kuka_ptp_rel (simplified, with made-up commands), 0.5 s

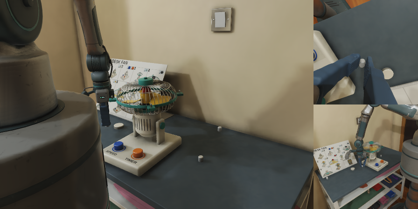R joints -51 60 101 -1 20 76, 368 413 74, 0 -2 -100, 41 91 -1, 15. Torso joints 411. Base. Camera 12 -460 464, 54 77 -33, 81 -59 -4

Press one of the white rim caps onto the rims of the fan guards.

PTP_REL {A1 1.73, A2 -17.34, A3 11.36, A4 0.74, A5 4.96, A6 -1.92}
GRIP(0.5)
